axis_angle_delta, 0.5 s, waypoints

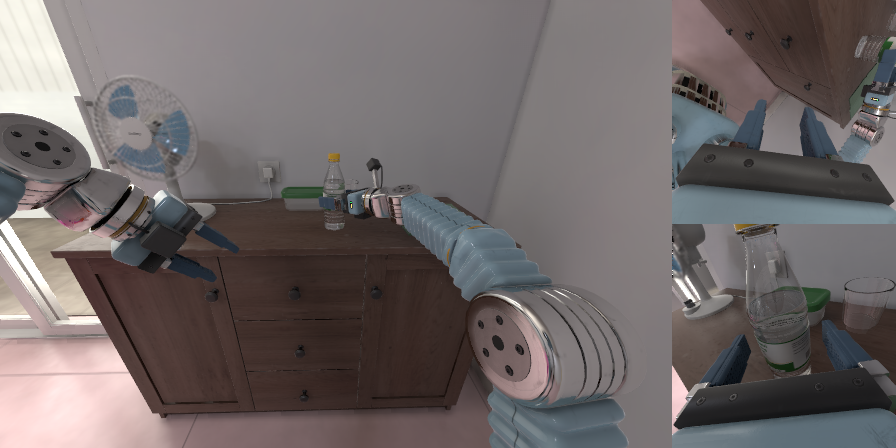R 700 -20 894, 75 63 -18, 64 -77 0, 94. L 392 184 889, 43 -48 -77, 50 -58 64, 45. Camera 65 -2 1099, 91 -2 -41, -2 -100 0

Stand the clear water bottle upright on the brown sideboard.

right position: -6.8 -5.8 1.6; rotation: -0.47 0.78 0.42 0.2
left position: 0.0 0.0 0.0; rotation: 0.66 -0.19 0.72 0.1
